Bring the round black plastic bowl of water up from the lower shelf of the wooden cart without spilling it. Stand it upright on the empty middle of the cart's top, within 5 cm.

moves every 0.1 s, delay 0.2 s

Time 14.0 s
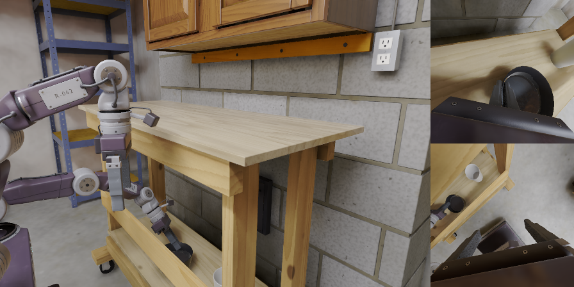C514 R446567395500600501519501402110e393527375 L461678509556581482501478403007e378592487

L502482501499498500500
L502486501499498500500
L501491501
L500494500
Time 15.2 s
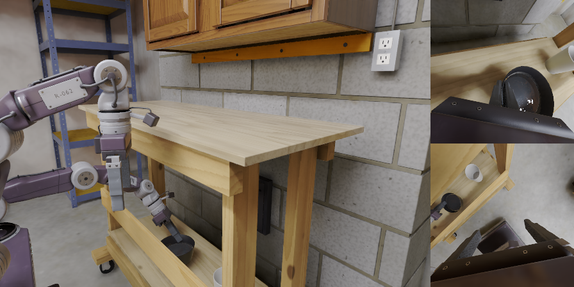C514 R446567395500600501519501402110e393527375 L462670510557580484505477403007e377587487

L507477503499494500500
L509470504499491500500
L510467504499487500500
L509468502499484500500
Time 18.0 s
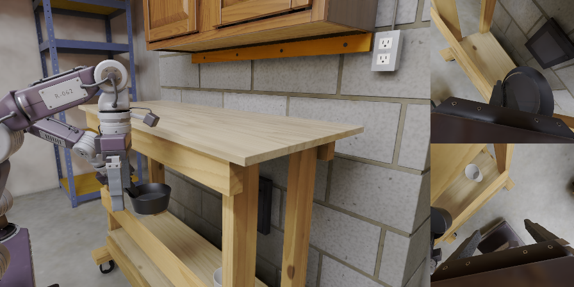C514 R446567395500600501519501402110e393527376 L424600478530581551595477481007e340527444

L467479476499501500500
L466481476499502500500
L466482476500502501500
L466484476500503501500
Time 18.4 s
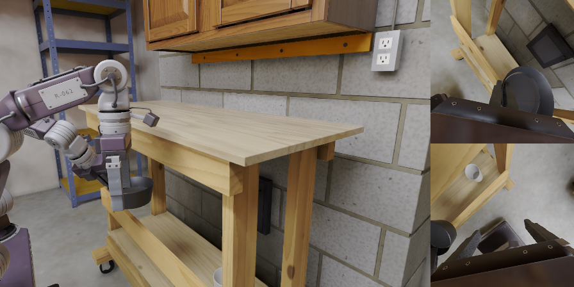C514 R446567395500600501519501402110e393527376 L412592469530580551595476480007e329525443

L468486477499503501500
L472488481499503500500
L478491484499503500500
L485494489
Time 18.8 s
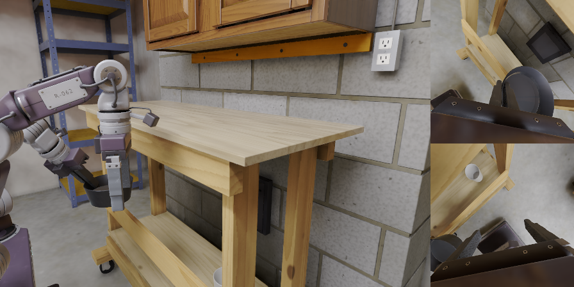C514 R446567395500600501519501402110e393527376 L397585458533580549594477475007e314525447

L490496493500501501500
hold
hold
hold
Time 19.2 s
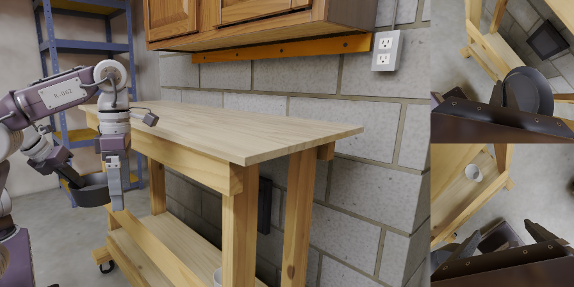C514 R446567395500600501519501402110e393527376 L391583454534581549593477473007e311525449

hold
hold
R500498500 L499498500500500499500
R500496500e499497500 L499495500e500497501
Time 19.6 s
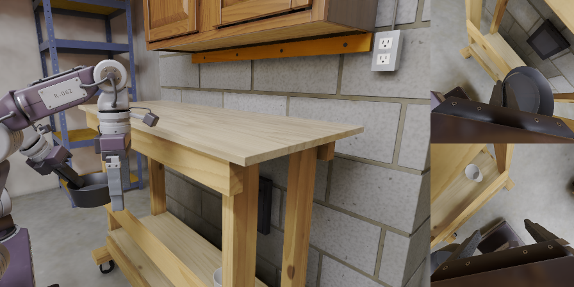C514 R446567395500600501519501402110e393527376 L391583454534581549594477473007e311525449

R499492500e499492500 L500491500e500492500
R499487500e498487500 L500487499e500487500
R500483500e499483500 L500484500e500484500
R500480500e499480500 L499480500e500480500
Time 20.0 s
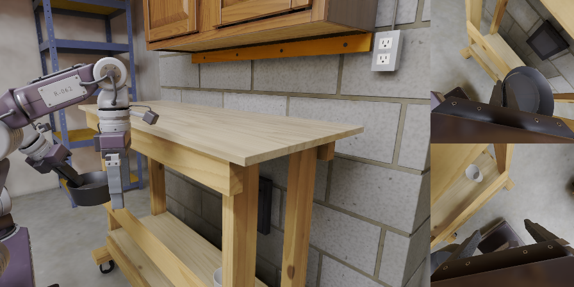C514 R446564395500600501519501402110e393524376 L391580454534581549593477473007e311522449

R500477500e500479500 L499476500e500479500
R500473500e502479501 L500472500e500479500
R500473501e503479501 L500472500e500479500
R500475501e501479501 L500474500e500478500
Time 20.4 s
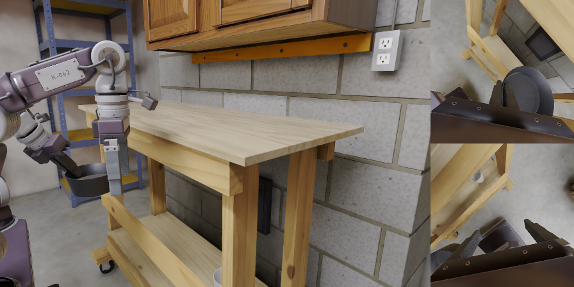C514 R446555395500600501519501402110e394515376 L391571454534581549593477473007e311513449

R499477500e499478500 L500477500e500478500
R499478500e499478499 L500478500e500478500
R500478500e499478500 L499477500e500479500
R500478500e500478500 L500477500e500479500
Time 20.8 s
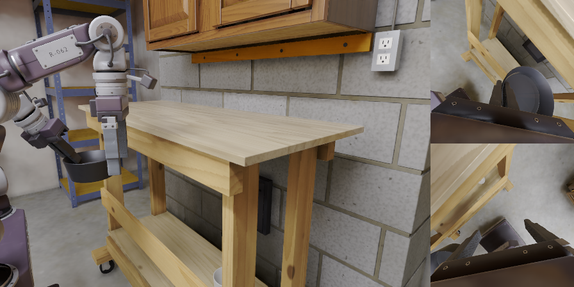C514 R446545395500600501519501402110e394506376 L391561454534581549593477473007e311504449

R500479500e499478500 L500478500e500479500
R500478500e499478500 L500478500e500479500
R500477500e500478500 L499476500e500478500
R499478500e499478500 L499477500e500478500
